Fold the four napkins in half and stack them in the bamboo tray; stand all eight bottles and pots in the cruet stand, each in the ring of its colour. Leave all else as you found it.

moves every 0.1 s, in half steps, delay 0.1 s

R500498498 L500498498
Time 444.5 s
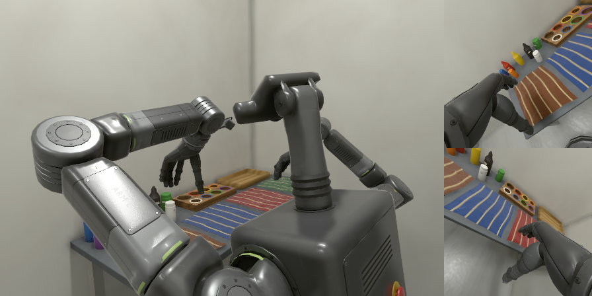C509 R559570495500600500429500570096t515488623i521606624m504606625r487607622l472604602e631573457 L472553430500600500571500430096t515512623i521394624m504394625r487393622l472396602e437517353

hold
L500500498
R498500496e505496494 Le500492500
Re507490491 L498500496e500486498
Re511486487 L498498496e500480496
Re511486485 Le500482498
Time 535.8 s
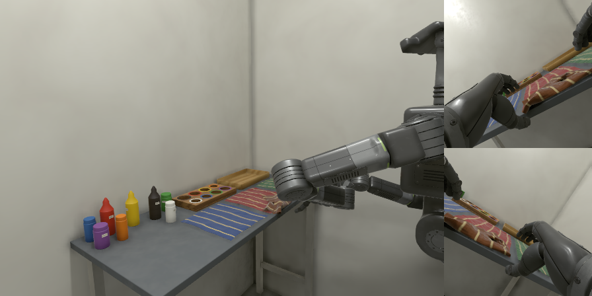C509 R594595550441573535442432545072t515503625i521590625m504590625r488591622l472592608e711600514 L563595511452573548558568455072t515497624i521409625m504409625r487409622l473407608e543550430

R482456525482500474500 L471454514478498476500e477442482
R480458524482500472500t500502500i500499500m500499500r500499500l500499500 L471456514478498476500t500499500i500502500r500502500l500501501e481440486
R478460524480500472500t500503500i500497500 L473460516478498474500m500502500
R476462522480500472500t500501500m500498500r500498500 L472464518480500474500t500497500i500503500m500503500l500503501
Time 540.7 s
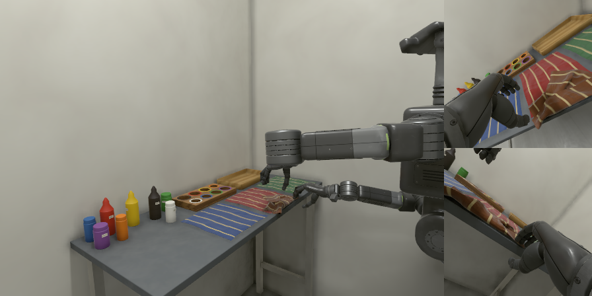C509 R587612552449576540440435547041t515519625i521575625m504576625r488575622l472577609e704602512 L551580519488598518577521440062t515492624i521415625m504414625r487413622l473416611e538528426

R508500495e510498503
R508500495
R508500495
hold
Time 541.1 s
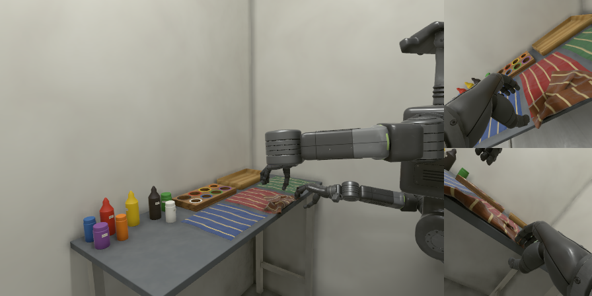C509 R588612551449576540440435547041t515519625i521575625m503576625r488575622l472577609e706602512 L551580519488598518577521440062t515492624i521415625m504414625r487413622l473416611e538528426

Rm501495500
hold
Rm501494499
hold
R502500498
R500494498
R498482498
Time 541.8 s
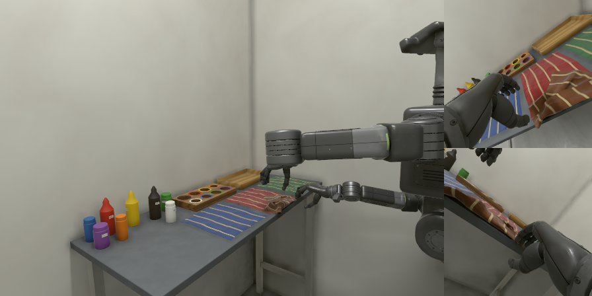C509 R589612551449576540440435547040t515519625i521575625m504575626r488575622l472577609e706602512 L551580519488598518577521440062t515492624i521415625m504414625r487413622l473416611e538528426

R492474503
R483474513m500500499
R478486518m500503501
R476500518m500504501
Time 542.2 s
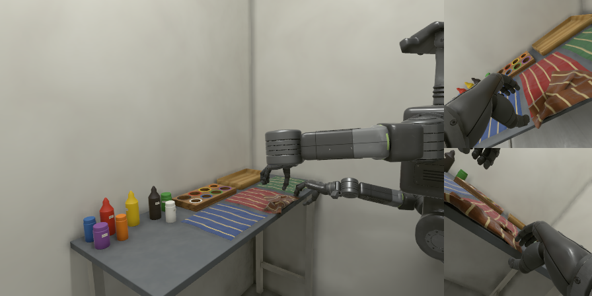C509 R586608552449577539440436547039t515519625i521575625m504572624r488575622l472577609e703601515 L551580519488598518577521440062t515492624i521415625m504414625r487413622l473416611e538528426

R483512513
R491516507
R500516502
R502514498
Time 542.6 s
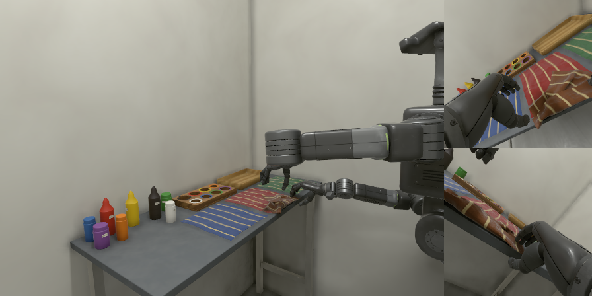C509 R583612554449577539439436547040t515519625i521575625m504574625r488575622l472577609e700601514 L551580519488598518577521440062t515492624i521415625m504414625r487413622l473416611e538528426

R502508498
R504504496
R506502495
R508502495i500499501m500498500
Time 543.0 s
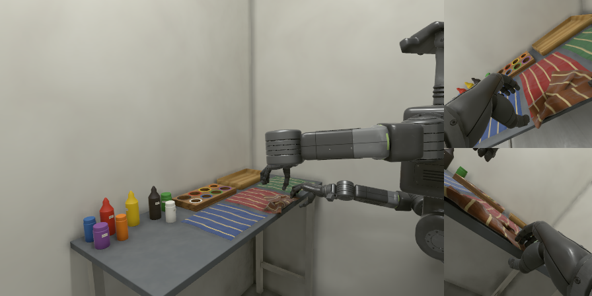C509 R584612554449576540440435547041t515519625i521575625m504577626r488575622l472577609e701602513 L551580519488598518577521440062t515492624i521415625m504414625r487413622l473416611e538528426

R508502495
R511502493m500497499
R511502493m500496499
R511502493
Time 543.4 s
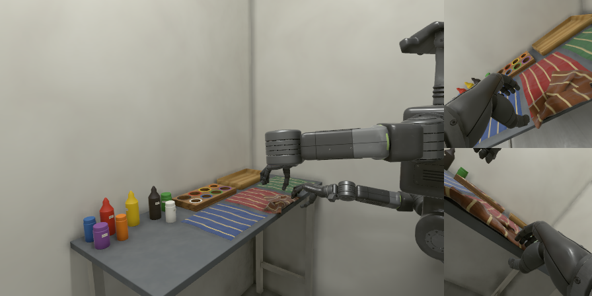C509 R585612552449576540440435547042t515519625i521576626m504576625r488575622l472577609e702602512 L551580519488598518577521440062t515492624i521415625m504414625r487413622l473416611e538528426

R510502495i500497499m500496499
R510500495
R510500495m500495499
R509502493
